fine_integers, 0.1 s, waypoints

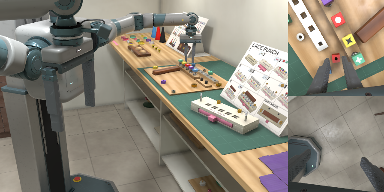R 400 -449 1073, 0 0 -100, 0 -100 0, 128. L 402 817 856, 0 0 -100, -95 -31 0, 31. Base. Camera 774 -987 1382, -32 86 -39, 94 35 0
39982,-44907,107260,-31410,-8,37,12800,40167,81703,85553,-25358,18475,-35,3077,0,0,0

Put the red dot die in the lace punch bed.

39973,-44930,107253,-31401,-8,20,12800,40190,81660,83628,-25191,18779,59,3077,-29,-67,-3
